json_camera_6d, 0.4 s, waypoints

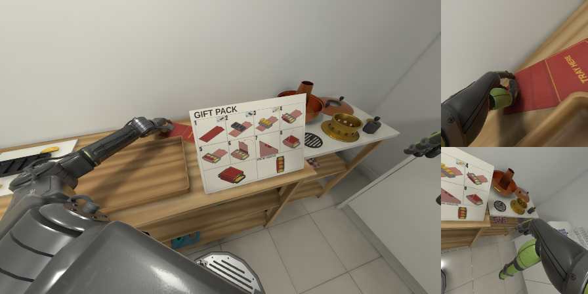R 387 46 273, 0 69 72, 40 -66 63, 96, tips 15 -12 123, 21 106 124, 4 106 125, -13 107 122, -28 104 102. L -291 -73 792, 0 48 87, 2 87 -48, 0, tips 32 -78 95, 30 -113 120, 5 -40 64, -10 -38 59, -22 -37 55. Base. Head 23 46. Camera 515, 0 -69 -73
{"right": {"position": [0.387, 0.046, 0.273], "rotation": [-0.917, -0.289, 0.274, 0.398, -0.663, 0.634], "gripper": 0.096, "thumb": [0.015, -0.012, 0.123], "index": [0.021, 0.106, 0.124], "middle": [0.004, 0.106, 0.125], "ring": [-0.013, 0.107, 0.122], "little": [-0.028, 0.104, 0.102]}, "left": {"position": [-0.291, -0.073, 0.792], "rotation": [1.000, -0.016, 0.014, 0.021, 0.875, -0.484], "gripper": 0.000, "thumb": [0.032, -0.078, 0.095], "index": [0.030, -0.113, 0.120], "middle": [0.005, -0.040, 0.064], "ring": [-0.010, -0.038, 0.059], "little": [-0.022, -0.037, 0.055]}, "base": [0.000, 0.000, 0.000], "head": [0.410, 0.811]}

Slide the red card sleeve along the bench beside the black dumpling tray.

{"right": {"position": [0.387, 0.046, 0.274], "rotation": [-0.917, -0.288, 0.275, 0.398, -0.664, 0.633], "gripper": 0.096, "thumb": [0.015, -0.012, 0.123], "index": [0.021, 0.106, 0.124], "middle": [0.004, 0.106, 0.125], "ring": [-0.013, 0.107, 0.122], "little": [-0.028, 0.104, 0.102]}, "left": {"position": [-0.349, -0.054, 0.779], "rotation": [0.999, -0.025, 0.033, 0.038, 0.867, -0.497], "gripper": 0.000, "thumb": [0.033, -0.078, 0.095], "index": [0.026, -0.104, 0.123], "middle": [0.005, -0.039, 0.065], "ring": [-0.010, -0.038, 0.058], "little": [-0.022, -0.037, 0.054]}, "base": [0.000, 0.000, 0.000], "head": [0.410, 0.811]}
